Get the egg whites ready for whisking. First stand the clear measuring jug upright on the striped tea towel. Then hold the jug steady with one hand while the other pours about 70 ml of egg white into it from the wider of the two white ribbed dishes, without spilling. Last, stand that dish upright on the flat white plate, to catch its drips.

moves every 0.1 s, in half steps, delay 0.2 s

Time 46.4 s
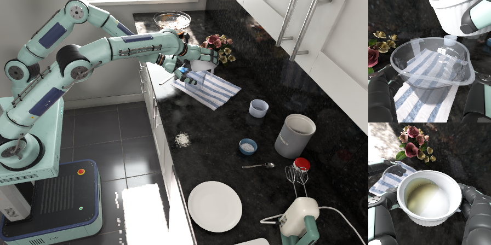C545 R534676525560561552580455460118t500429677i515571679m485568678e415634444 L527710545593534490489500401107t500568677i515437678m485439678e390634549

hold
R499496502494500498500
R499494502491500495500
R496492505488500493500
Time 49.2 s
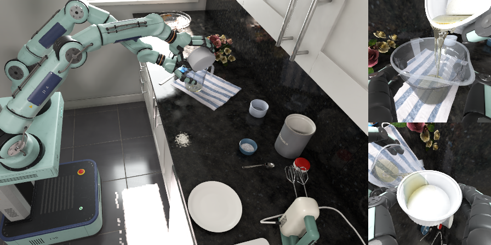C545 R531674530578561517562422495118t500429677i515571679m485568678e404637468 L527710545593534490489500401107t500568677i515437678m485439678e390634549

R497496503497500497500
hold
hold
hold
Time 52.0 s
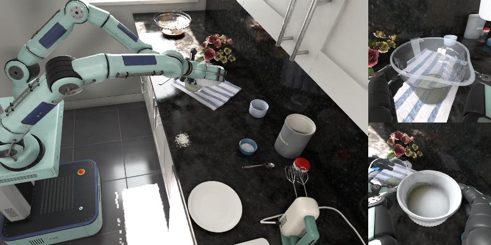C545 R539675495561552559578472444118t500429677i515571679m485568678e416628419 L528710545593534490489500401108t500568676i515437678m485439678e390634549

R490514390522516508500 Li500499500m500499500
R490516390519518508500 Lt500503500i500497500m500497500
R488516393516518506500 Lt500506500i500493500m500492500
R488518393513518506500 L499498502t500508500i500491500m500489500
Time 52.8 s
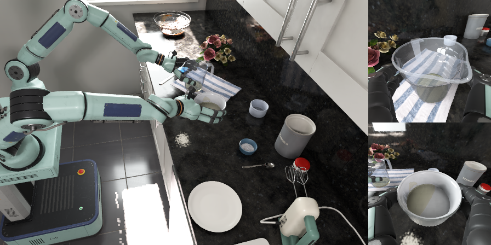C545 R535683448573542554561498421118t500429677i515571679m485568678e407627381 L526709545593534490489500401132t500579676i515424678m485425678e390633550

R491524393502522501500 L424472509t500507501i500491500m500491500
R494520395500524500500 L406466510t500505500e426442511
R495522394500524500500 L402462511e419444510
R497524398500524500500 L406464510e419450513
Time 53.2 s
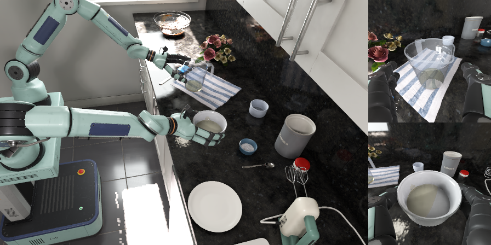C545 R534688425580542542546500411118t500429677i515571679m485569678e400628369 L512704547593534490489500401152t500590677i515410678m485411678e381625551

R498528397500526500500 L426474511
R501526399498526499500 L449482504
R505530397498526499500 L475492502
R507534399500526500500
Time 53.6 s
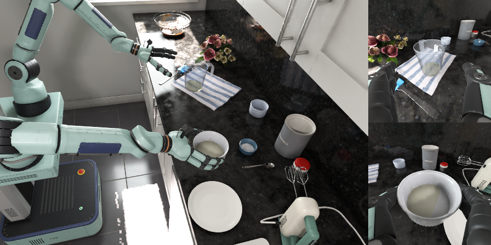C545 R534693402587542526529500404118t500429677i515571679m485569678e395631359 L494697549594534490489500401152t500592677i515409678m485410678e365615554

R508538400500528500500
R509542406500528500500
R509546421500526500500
R509550437500522500500
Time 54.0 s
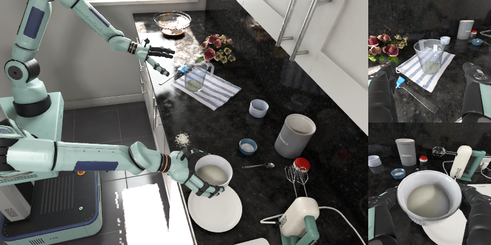C545 R536701380590542509510500400118t500429677i515571679m485569678e394637352 L492697549593534490489500401152t500592677i515410678m485410678e362613554

R507542461500516500500i500476501m500471500
R503532481500512500500
R498516496
R499506502
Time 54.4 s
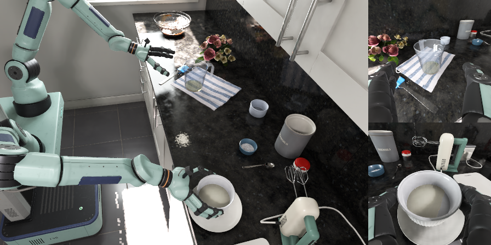C545 R538711368591542496496500400118t500429677i515571679m485569678e397645347 L493697549593534490489500401152t500592677i515410678m485410678e362613554

hold
hold
hold
hold
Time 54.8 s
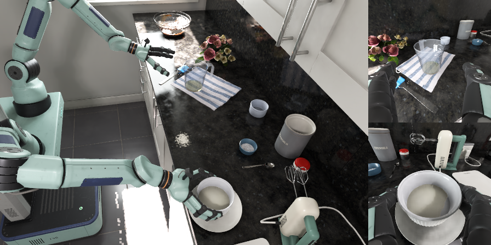C545 R538713368590542495494500400118t500429677i515571679m485568678e398647346 L493697549593534490489500401152t500592677i515410678m485410678e362613554

hold
hold
hold
hold
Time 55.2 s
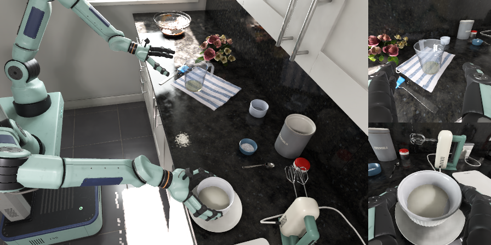C545 R538713368590542495494500400118t500429677i515571679m485568678e398647347 L493697549593534490489500401152t500592677i515410678m485410678e362613554

hold
R498510499
R498524499
R500530500
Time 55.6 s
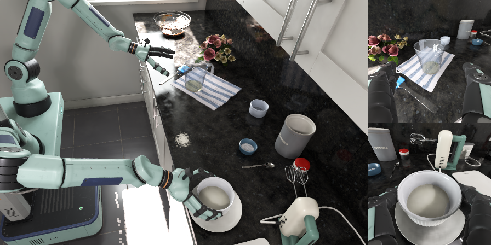C545 R538713368590542495494500400118t500429677i515571679m485568678e398647347 L493697549593534490489500401152t500592677i515410678m485410678e362613554

R499526502
R499518502
R499516502t500525501i500482501m500478501e502520488
R500510503t500508501i500494501m500493501
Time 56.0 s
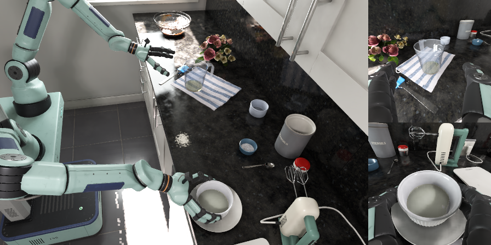C545 R538719368590542494494500400118t500429677i515571679m485568678e399651344 L493697549593534490489500401152t500592677i515410678m485410678e362613554

R499504502t500499500i500501500m500501500
hold
Rt500499500
Ri500500501m500500501
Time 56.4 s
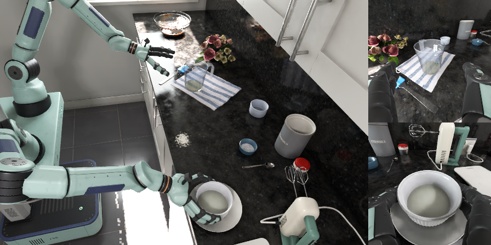C545 R538721368591542495494500400122t500427677i515573678m485571678e399654343 L492697549593534490489500401152t500592677i515410678m485410678e362613554

Rt500498500i500503500m500502500
Rt500493500i500507500m500508500
Rt500490500i500510500m500511500
Rt500491500i500509500m500510500
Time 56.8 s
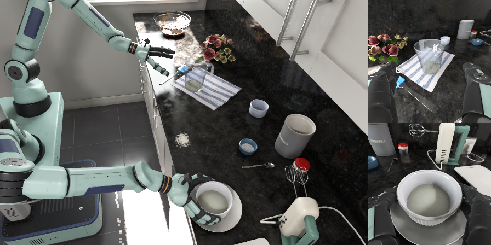C545 R537721368590542495494500400125t500425677i515575679m485572678e399654343 L492697549593534490489500401152t500592677i515410678m485410678e362613554

hold
Ri500500499
hold
hold
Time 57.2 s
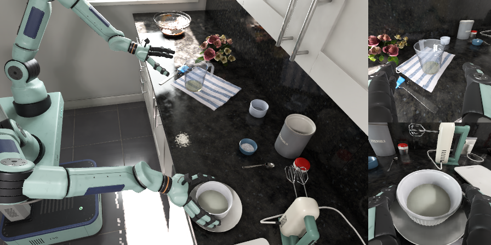C545 R538721368590542495494500400146t500415677i515585679m485583678e399654343 L492697549593534490489500401152t500592677i515410678m485410678e362613554

R493488499
R484474500t500499500i500502500m500501500
R473454501t500496500i500505500m500505500
R463440503t500493500i500507500m500507500
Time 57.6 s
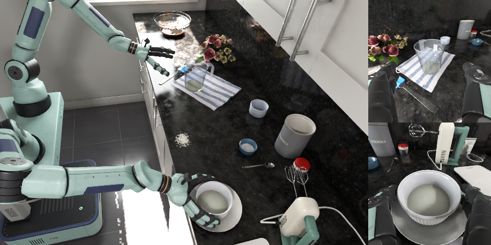C545 R537720368590542495494500400146t500415677i515583678m485583678e399653343 L493697549593534490489500401152t500592677i515410678m485410678e362613554

R451426506t500495500
R441418505
R438422505
R444430505e436430535
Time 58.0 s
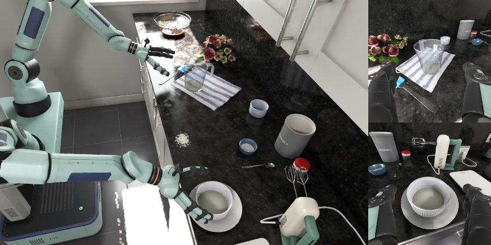C545 R528706368591542495494500400152t500408677i515591678m485591678e390641346 L493697549593534490489500401152t500592677i515410678m485410678e362613554

R458448504
R472466502
R487484500
hold
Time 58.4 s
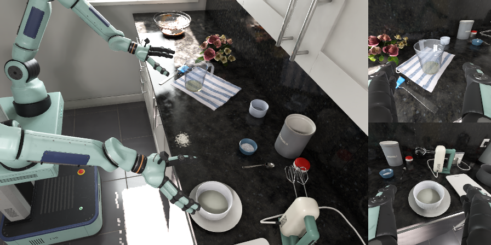C545 R517693369590542494494500400152t500408677i515591678m485591678e377626353 L492697549593534490489500401152t500592677i515410678m485410678e362613554

hold
R500500500
hold
hold
